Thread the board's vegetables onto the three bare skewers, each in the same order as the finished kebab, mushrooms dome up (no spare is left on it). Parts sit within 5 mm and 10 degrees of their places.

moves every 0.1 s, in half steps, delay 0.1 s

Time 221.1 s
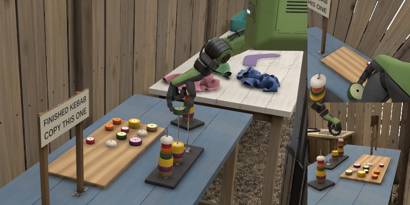C521 R525651635495598480403500523020t515523624i515571625m507544563r490542556e610585682

R502510499500502500500
R500510500
R498514501500504500500
R498522501500504500500
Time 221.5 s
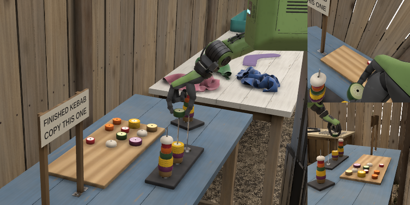C521 R526653635495598480403500523020t515523624i515571625m507544563r490542556e612587679

R500538500497506500500
R502554499492510503500
R501568502486514505500
R502574503482518506500
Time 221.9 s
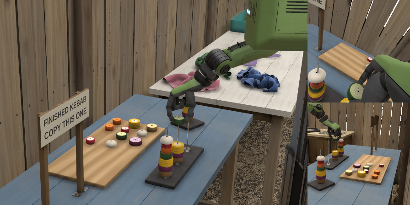C521 R526662635493597477404500528020t515523624i515571625m507544563r490542556e616593671

R502568503486516505500
R500556500492510503500t501506499i501494499m500501499r500501499
R500538500t500502500i500498500m500501500r500501500
R500520500t500499500i500501500m500499500r500499500
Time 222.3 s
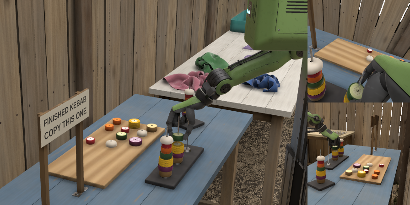C521 R526676635487594469408500538020t516523624i515571625m507545563r490543556e619600660

R498508501t500498500i500502500m500499501r500499501
Rt500497500i500503500
R500500500500500500500t500496500i500504500
Ri500502500
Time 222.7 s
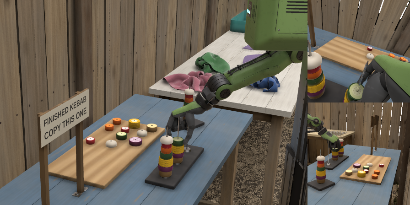C521 R526679635487594469408500539023t516521624i515574625m507544564r490542557e619602658

Rt500497500i500501500m500499504r500499504
R500498500t500498500i500501500m500500506r500499505
R500486500m500500506r500499506
R500470500500498500500t500499500m500500506r500499505
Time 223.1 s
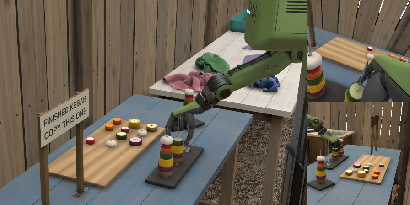C521 R526679635487594469408500539028t515517624i515576625m507543567r490541560e619602658

R499444498508490497500r500499504
R498418497515484494500t500502500i500498500m500500503
R494402499518482494500t500504500i500497500
R490400507514484495500t500502500i500499500
